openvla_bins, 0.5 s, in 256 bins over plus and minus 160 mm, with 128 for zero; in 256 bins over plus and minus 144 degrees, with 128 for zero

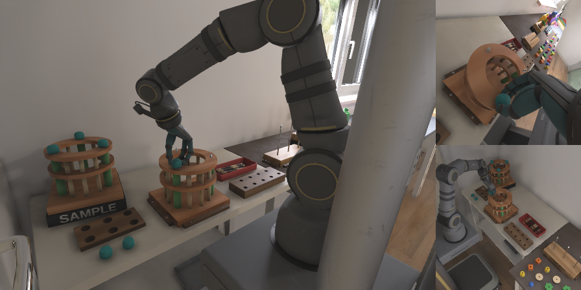R -114 43 660, -19 96 19, 70 -1 72, 20, tips 13 22 104, 20 54 105, 5 55 105. Base. Camera 442, 3 -94 -34

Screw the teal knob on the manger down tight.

128 128 127 126 171 144 16 128 128 128 128 128 128 128 128 128 128 128 128
